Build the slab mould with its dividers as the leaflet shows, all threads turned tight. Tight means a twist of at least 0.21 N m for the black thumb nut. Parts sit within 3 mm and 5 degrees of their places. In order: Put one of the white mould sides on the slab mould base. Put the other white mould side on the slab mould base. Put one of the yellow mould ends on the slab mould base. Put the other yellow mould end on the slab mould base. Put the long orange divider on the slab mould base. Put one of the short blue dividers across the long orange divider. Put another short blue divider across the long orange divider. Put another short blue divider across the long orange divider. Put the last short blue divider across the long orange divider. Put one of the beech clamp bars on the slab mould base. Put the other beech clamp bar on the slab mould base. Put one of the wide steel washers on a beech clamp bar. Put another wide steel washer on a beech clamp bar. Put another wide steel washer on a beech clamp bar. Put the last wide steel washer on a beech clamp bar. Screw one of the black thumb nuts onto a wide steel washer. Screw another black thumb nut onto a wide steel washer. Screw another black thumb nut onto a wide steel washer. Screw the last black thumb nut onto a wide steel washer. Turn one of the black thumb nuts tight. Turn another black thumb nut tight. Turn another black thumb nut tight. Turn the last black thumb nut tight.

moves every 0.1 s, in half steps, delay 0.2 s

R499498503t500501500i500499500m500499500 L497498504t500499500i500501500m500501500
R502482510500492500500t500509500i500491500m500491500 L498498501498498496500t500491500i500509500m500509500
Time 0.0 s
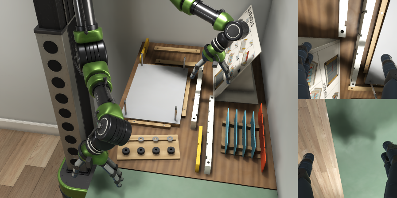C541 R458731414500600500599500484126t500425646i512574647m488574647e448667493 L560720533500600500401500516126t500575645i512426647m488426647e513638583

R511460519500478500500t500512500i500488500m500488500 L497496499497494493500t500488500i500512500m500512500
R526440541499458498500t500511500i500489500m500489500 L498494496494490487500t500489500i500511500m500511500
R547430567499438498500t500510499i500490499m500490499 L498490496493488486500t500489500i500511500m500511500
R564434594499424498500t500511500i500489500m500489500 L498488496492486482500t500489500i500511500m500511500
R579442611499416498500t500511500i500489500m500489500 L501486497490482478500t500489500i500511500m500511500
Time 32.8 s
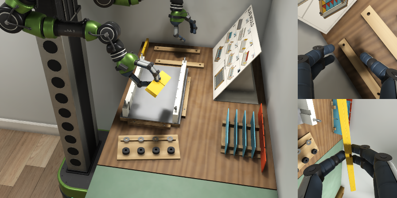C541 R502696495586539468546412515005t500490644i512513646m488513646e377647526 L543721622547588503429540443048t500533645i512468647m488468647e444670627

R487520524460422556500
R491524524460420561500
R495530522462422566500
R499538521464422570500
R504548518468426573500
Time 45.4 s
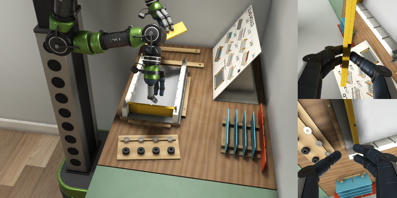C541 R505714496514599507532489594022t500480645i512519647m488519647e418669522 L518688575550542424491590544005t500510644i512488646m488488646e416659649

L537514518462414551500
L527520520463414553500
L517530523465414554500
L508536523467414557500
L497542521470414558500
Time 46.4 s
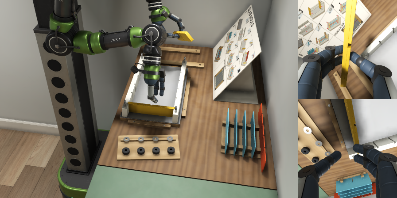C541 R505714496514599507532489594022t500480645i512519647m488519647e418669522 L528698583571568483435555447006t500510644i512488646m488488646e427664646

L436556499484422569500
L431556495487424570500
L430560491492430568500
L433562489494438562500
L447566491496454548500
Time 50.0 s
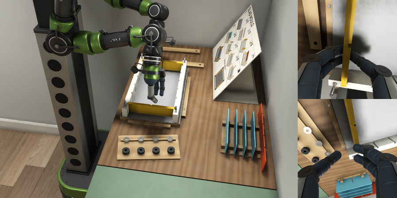C541 R505714496514599507532489594022t500480645i512519647m488519647e418669522 L505736583504599510483510402005t500511645i512488646m488488646e435668643

hold
hold
L498500501501500502500
L498498501500500504500
L498500501
L498504501
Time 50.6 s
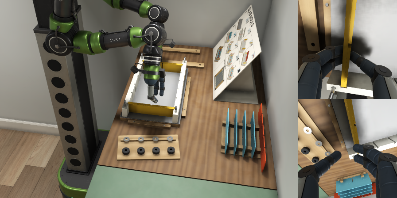C541 R505714496514599507532489594022t500480645i512519647m488519647e418669522 L505737583504599510483510402005t500511645i512488646m488488646e436668643

hold
hold
hold
R523492502496484502500t500502499i500499499m500498499 Lt500488495i500512496m500511496
R550486503493466503500t500509497i500493498m500492498 Lt500500501i500501500m500501500
R589486507489448505500t500502499i500498499m500497499 Lt500502500i500499500m500499500
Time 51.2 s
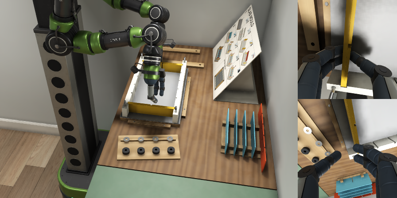C541 R505714496514599507531489594022t500480645i512519647m488519647e418669522 L505737583502600510483510402006t500511644i512488646m488488646e436668642

R619492508487438506500t500509497i500493498m500492498 L498500501t500503500i500498500m500498500
R639500510486434504500t500498502i500500501m500501501 L498484501t500503499i500497499m500497499
R651506511484430503500t500503500i500498500m500497500 L499458503500498500500t500506500i500495500m500495500
R657510510485430500500t500496502i500502502m500503501 L507430510499492498500t500506500
R658512512484430499500t500498501 L520412524497484495500
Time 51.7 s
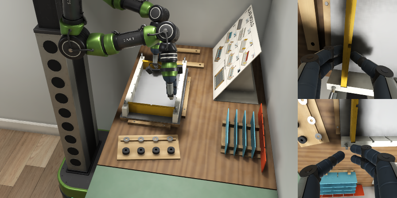C541 R524713497509600503496497600010t500486644i512514645m488513646e436671519 L505736583502600510483510402012t500514645i512485646m488485646e436668642

R658514512486430498500 L545406549496472491500
R659516514485430496500 L570410573494462487500
R658518512484430494500 L584424591494454487500
R660522511485430492500 L590440597495452485500
R657524510487430491500 L581464588498456486500
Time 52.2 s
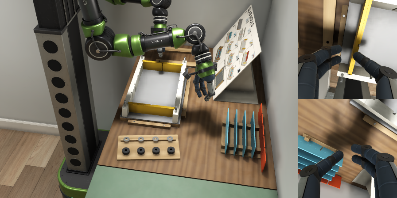C541 R553716499508600497453506588014t500484645i512515647m488515646e455670518 L511721589505600508496508400021t500520645i512481646m488481646e432667641

R657526510487430491500 L566488571498462486500
R653528510488430488500 L541500545499474489500
R644528510490432487500 L520504524
R625528508491438486500
R602526505492446488500 L499500503502498499500
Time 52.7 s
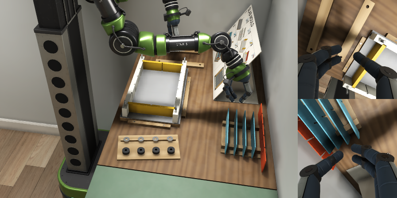C541 R585721501514599493418516555014t500484645i512515647m488515646e477664518 L527714605511599507525504403022t500520645i512481646m488481646e431667632

R572526502495458489500
R547524500496468491500
R524516500499480494500
hold
hold
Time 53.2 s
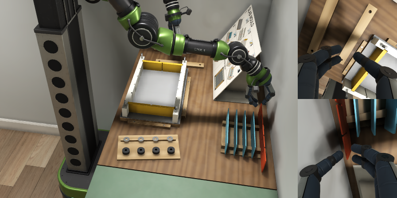C541 R606727502523597494405524522014t500484645i512515647m488515646e492656515 L528715606512599508527504404022t500520645i512481646m488481646e431667632

R497500499
hold
hold
hold
hold
R496498502 L497498499
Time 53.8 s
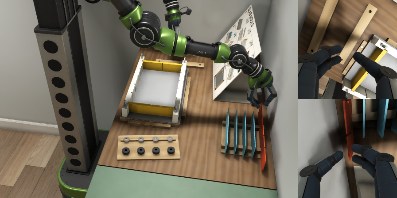C541 R607728502525597495405525518014t500484645i512515647m488515646e494655515 L528714606512599508527504404022t500520645i512481646m488481646e431667632

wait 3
R498516501501500506500
R499534503501498513500t500503499i500497499m500498499
R499546503t500501500i500499500m500499500
R498544501502500508500t500503499i500497499m500498500
R498532501t500507498i500494498m500495499
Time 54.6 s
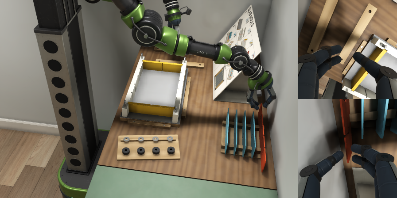C541 R607732503520598496404520517012t500485645i512514646m488515646e498652514 L527714606512599508527504404022t500520645i512481646m488481646e431667632

Rt500500501i500500501m500500501
Rt500498501i500501501
R496498500i500503501m500502501
hold
hold
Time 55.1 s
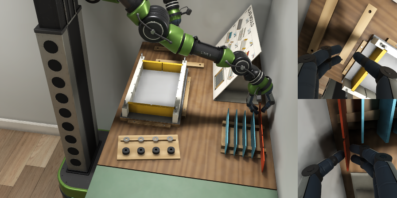C541 R607736503519598496403519518010t500486645i512513647m488514647e501649514 L527714606512599508527504404022t500520645i512481646m488481646e431667632

hold
R498498501501500502500t500505500i500495500m500495500
R498498501501500506500
R498498501502500508500m500495500
R500496500502500510500t500505500i500495500m500494500
R499498498502500510500t500505500i500495500m500494500
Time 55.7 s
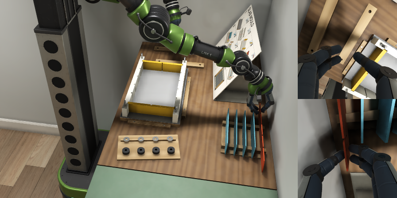C541 R607736503516599497403517518003t500489645i512510647m488510647e503648514 L528714606512599508527504404022t500520645i512481646m488481646e431667632

R497498499502500510500t500501500i500499500m500499500
R497498499502500510500t500509495i500493496m500492496
R497498499502500508500t500519488i500486492m500485491
R497494499501500506500t500525484i500480489m500480488
R496488502i500481490m500481489
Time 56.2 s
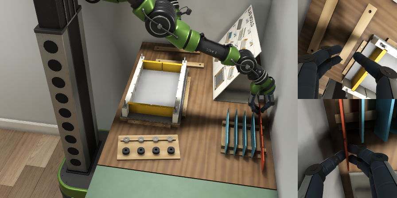C541 R607736503509600498402510518000t500492645i512507646m488507646e508642513 L528714606512599508527504404022t500520645i512481646m488481646e431667632

R496484502t500523486m500480490
R494480501
R494474501
R494470501
R494462501
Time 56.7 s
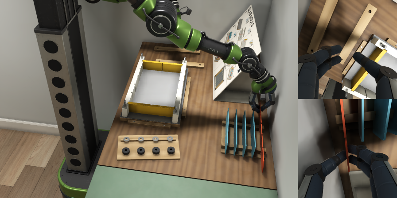C541 R607734503508600499402508518000t500493644i512507646m488507646e506644513 L528714606512599508527504404022t500520645i512481646m488481646e431667632

R493452503
R489440505495500498500
R485430511492500497500
R476418520484500494500
R466410531479500492500
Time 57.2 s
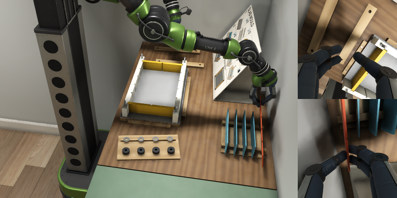C541 R606726503508600498402509518000t500493644i512507646m488507646e501649514 L528714606512599508527504404022t500520645i512481646m488481646e431667632

R447406547473502490500
R426406559472502491500
R402416574472502497500
R384426583476500505500
R369444588480498514500
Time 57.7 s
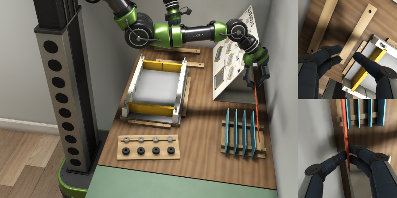C541 R597708511514597483403517516000t500493644i512507646m488507646e488659520 L528714606512599508527504404022t500520645i512481646m488481646e431667632

R361458589486498522500
R355472587490500527500
R353482587495502527500t500522487i500480489
R350490586496504524500
R347496585499508521500
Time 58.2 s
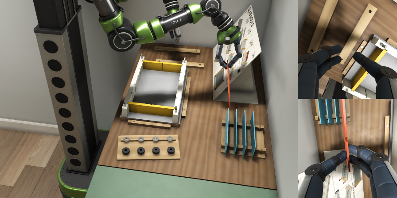C541 R568698529503596471401507514000t500493644i512507646m488507646e468667526 L528714606512599508527504404022t500520645i512481646m488481646e431667632

R347502585500510515500
R348508586505512511500
R351518587510510507500
R355528592513508505500
R363542595518506505500
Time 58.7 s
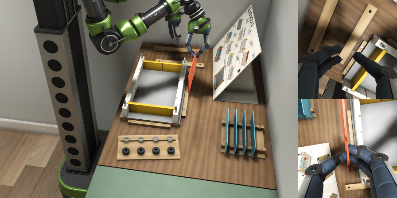C541 R541698545493596472402498519000t500493644i512507646m488507646e456670526 L527714606512599508527504404022t500520645i512481646m488481646e431667632

R374554599522502505500
R395566597526498503500
R417576592526494503500
R442576578523492502500
R461568563519492502500
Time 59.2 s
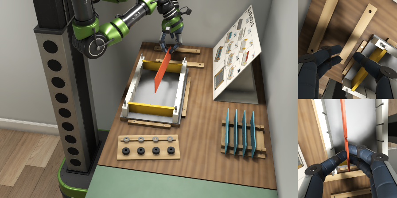C541 R515709566491599486402494520000t500493644i512507646m488506646e441671520 L527714606512599508527504404022t500520645i512481646m488481646e431667632

R478548539
R490526520507498501500
hold
hold
hold
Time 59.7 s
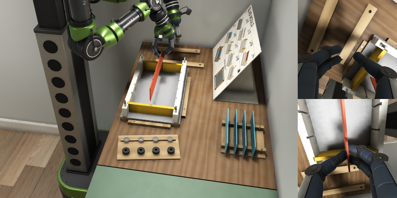C541 R510718574490599494402491517000t500493644i512507646m488507646e439671518 L528714606512599508527504404022t500520645i512481646m488481646e431667632

hold
R500500500507498501500
R500500500512496503500t500521488i500479489
R500500500512496503500
hold
hold
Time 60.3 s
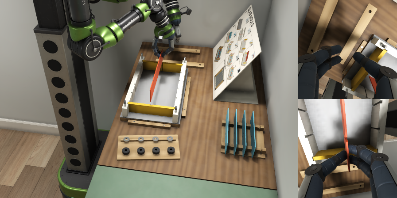C541 R510718574490599497402490515000t500493644i512507646m488507646e439671517 L528714606512599508527504404022t500520645i512481646m488481646e431667632

hold
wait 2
R497500499
R497508499
R497514499
R498514496
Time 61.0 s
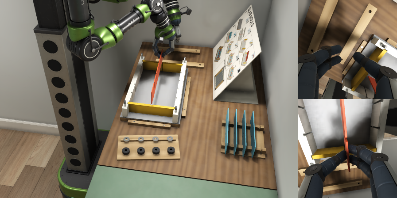C541 R510719574489599501402489514000t500493644i512507646m488506646e438671517 L528714606512599508527504404022t500520645i512481646m488481646e431667632

R497510495
hold
hold
hold
hold
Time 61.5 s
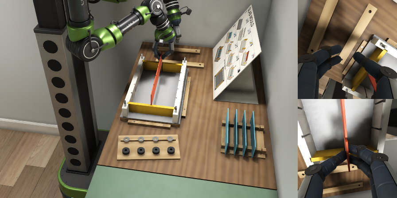C541 R510721574489599501402489514000t500493644i512507646m488506646e437671516 L528714606512599508527504404022t500520645i512481646m488481646e431667632

hold
R499502498497502499500
R499504498
R499510498
R498516501
R497530504496500500500
R498540505492500502500
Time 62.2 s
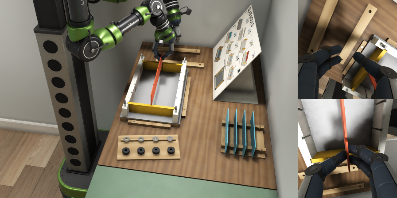C541 R510722574489599500402489515000t500493644i512507646m488506646e437671516 L527714606512599508527504404022t500520645i512481646m488481646e431667632

R500544504
R499542503
R498538501
R497532499
R497522499t500521489i500479488m500480489
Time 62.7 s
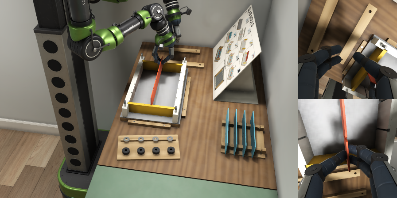C541 R510729574488599497402489515000t500493644i512507646m488507646e439671518 L528714606512599508527504404022t500520645i512481646m488481646e431667632

hold
hold
hold
Rt500516492i500484491m500485492
Rt500506498i500494498m500495498
Rt500499500i500501500m500501500
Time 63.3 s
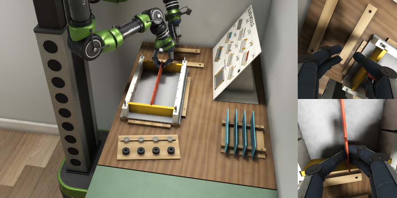C541 R510733574488599497402489515000t500491645i512508646m488508646e439671518 L527714606512599508527504404022t500520645i512481646m488481646e431667632

Rt500498500i500502500m500502500
Rt500497500i500503500m500503500
Rt500496500i500504500m500504500
Ri500503500
Ri500503500m500503500
Rt500498500i500502500m500503500
Ri500502500
Rt500498500
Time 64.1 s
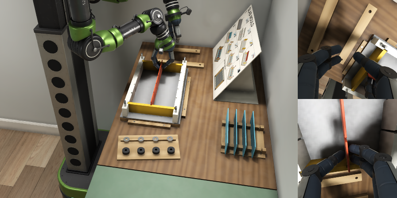C541 R510733574488599496402489515008t500487645i512512646m488512646e439671518 L528714606512599508527504404022t500520645i512481646m488481646e431667632

Rt500498501
R500496500i500501500
R499478498
R499458498502502499500
R500444496508512498500
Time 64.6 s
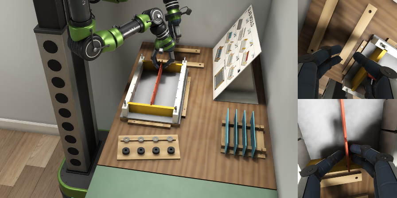C541 R510733574488599496402489515012t500485645i512514646m488514646e439671518 L528714606512599508527504404022t500520645i512481646m488481646e431667632

R502442490516526497500
R507454477531544496500
R513470465541562494500
R519482451550576494500
R524488442556584492500
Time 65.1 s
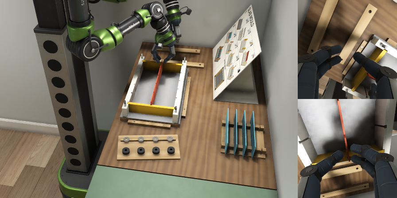C541 R511724573490599509405488529013t500484646i512514646m488514646e435671514 L528714606512599508527504404022t500520645i512481646m488481646e431667632

R526490437558588493500
R527492434558588491500
R529494435556590492500
R529496435556590492500
R531498435556590492500
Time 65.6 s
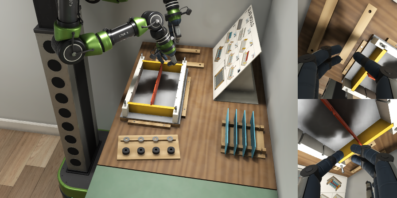C541 R517721562511588546434472570013t500484646i512514646m488514646e421669509 L527714606512599508527504404022t500520645i512481646m488481646e431667632

R529498435558590491500
R531500435556590492500
R529500435556590492500
R531500435557590493500
R529500435557590493500
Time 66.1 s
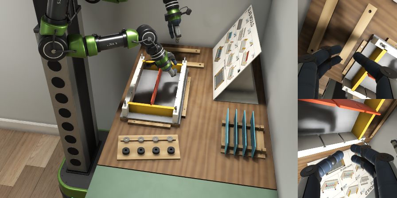C541 R523720551546568558476447581013t500484646i512514646m488514646e411666511 L527714606512599508527504404022t500520645i512481646m488481646e431667632

R532500436557592493500
R533502438556592492500
R533502438556592492500
R535502437556590492500
R535502437557590493500
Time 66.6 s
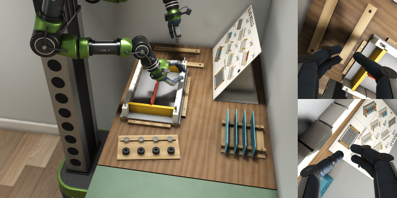C541 R531720538580545540518419556013t500484646i512514646m488514646e405665514 L527714606512599508527504404022t500520645i512481646m488481646e431667632

R536500439558590493500
R536502441558590493500
R536500441558590491500
R539500442556590492500
R538500440558590493500
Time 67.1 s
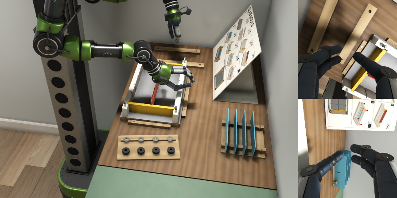C541 R539720523595532494531405497013t500484646i512514646m488514646e410666514 L527714606512599508527504404022t500520645i512481646m488481646e431667632

R538500440558590493500
R540500439560590492500
R540500439558590493500
R540500439559590490500
R540500439559590490500
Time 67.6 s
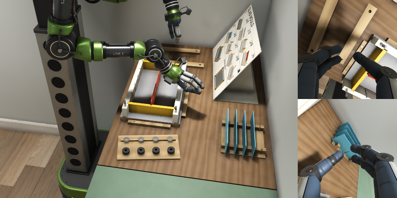C541 R547720510579538452508416447013t500484646i512514646m488514646e422670516 L527714606512599508527504404022t500520645i512481646m488481646e431667632

R540500439559588490500
R541500437561588489500
R539500437561586489500
R539500437561586489500
R539500437562586486500
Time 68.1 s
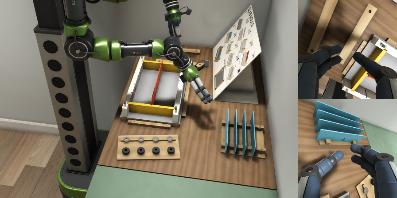C541 R554721499549556433467441426013t500484646i512514646m488514646e435671519 L528714606512599508527504404022t500520645i512481646m488481646e431667632

R538502436562586486500
R537504437562586486500
R537504437564586486500
R535504437563584484500
R532506441561582485500
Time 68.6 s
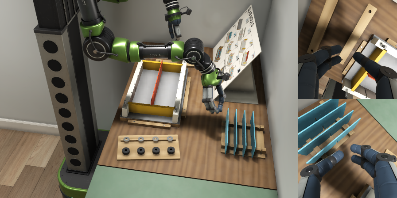C541 R562722486516581444422475442013t500484646i512514646m488514646e453670517 L528714606512599508527504404022t500520645i512481646m488481646e431667632

R527508445559578484500
R522510452554570484500
R517512461548562484500
R511514473541554488500
R509514481532544489500
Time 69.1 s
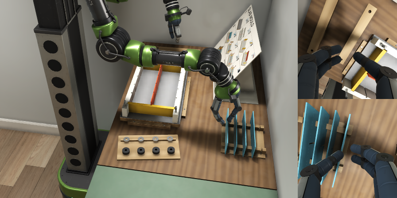C541 R568725474503598481400502493013t500484646i512514646m488514646e467667510 L528714605512599508527504404022t500520645i512481646m488481646e431667632

R504510489523530493500
hold
hold
hold
hold
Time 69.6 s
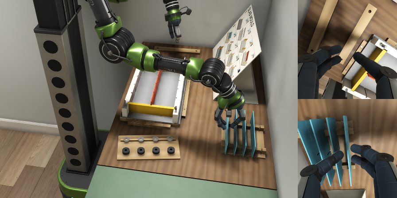C541 R570727471506600499402506518013t500484646i512514646m488514646e469666507 L527714605512599508527504404022t500520645i512481646m488481646e431667632

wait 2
R496516502500498500500
R495532504498496501500
R495546504
R499544503
R498532501
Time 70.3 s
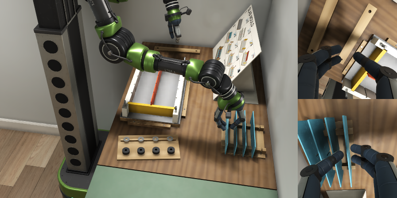C541 R570730472506600499402506517013t500484646i512514646m488514646e469666507 L527714605512599508527504404022t500520645i512481646m488481646e431667632

hold
hold
hold
hold
hold
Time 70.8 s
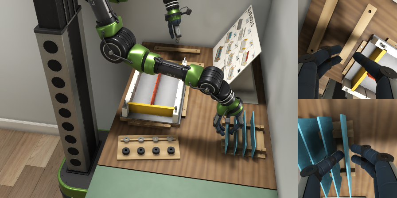C541 R570736472506600499402506517013t500484646i512514646m488514646e470666507 L528714605512599508527504404022t500520645i512481646m488481646e431667632

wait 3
R501496502
hold
hold
R498498501
hold
hold
Rt500505500i500496500m500496500
hold
Rt500505500i500496500
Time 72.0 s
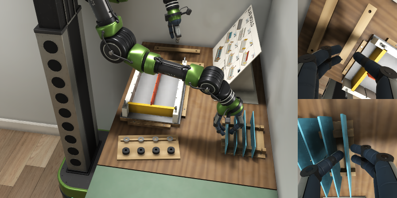C541 R570735472506600499402506516013t500484646i512514646m488514646e470666507 L528714605512599508527504404022t500520645i512481646m488481646e431667632

Rt500505500i500495500m500496500
Rt500505500m500496500
Rt500505500i500496500m500496500
R498490501t500501500i500499500m500501500
R498474501t500510495i500492497m500493497
